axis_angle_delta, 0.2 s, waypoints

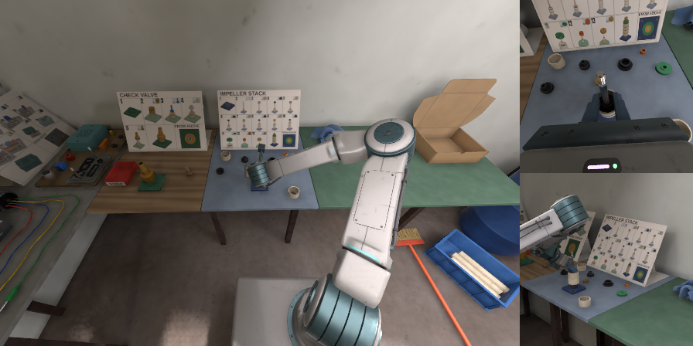R 590 158 900, 72 2 -69, 2 -100 0, 24. Camera 3 151 1525, 67 1 -74, 1 -100 0

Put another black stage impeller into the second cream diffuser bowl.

position: -2.1 0.0 2.0; rotation: -0.02 0.60 0.80 0.7; gripper: 0.9
